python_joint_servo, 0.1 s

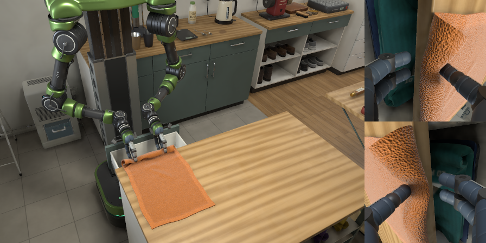R joints -58 -30 110 -90 -58 -81, 378 -77 807, 70 -1 -71, -71 0 -70, 35, tips 0 -27 145, 12 25 147, -12 26 146. L joints -54 -31 112 -88 -53 -84, 384 83 808, 68 0 -74, 74 -1 68, 35, tips 0 26 145, 12 -26 146, -12 -26 146. Torso joints 617. Base. Camera 1425 -376 1901, -69 37 -62, 46 89 2
right.servo_j([-1.018, -0.531, 1.916, -1.573, -1.020, -1.416])
right.gripper.move(0.035)
right.move_thumb(0.000, -0.027, 0.145)
right.move_index(0.012, 0.025, 0.147)
right.move_middle(-0.012, 0.026, 0.146)
left.servo_j([-0.935, -0.544, 1.947, -1.534, -0.917, -1.460])
left.gripper.move(0.035)
left.move_thumb(0.000, 0.026, 0.145)
left.move_index(0.012, -0.026, 0.146)
left.move_middle(-0.012, -0.026, 0.146)
torso.move(0.617)
base.move(0.000, 0.000, 0.000)

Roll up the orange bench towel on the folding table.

right.servo_j([-1.030, -0.526, 1.881, -1.657, -1.046, -1.347])
right.gripper.move(0.027)
right.move_thumb(0.000, -0.023, 0.145)
right.move_index(0.012, 0.020, 0.147)
right.move_middle(-0.012, 0.021, 0.147)
left.servo_j([-0.950, -0.542, 1.920, -1.615, -0.939, -1.390])
left.gripper.move(0.028)
left.move_thumb(0.000, 0.022, 0.145)
left.move_index(0.012, -0.022, 0.146)
left.move_middle(-0.012, -0.022, 0.146)
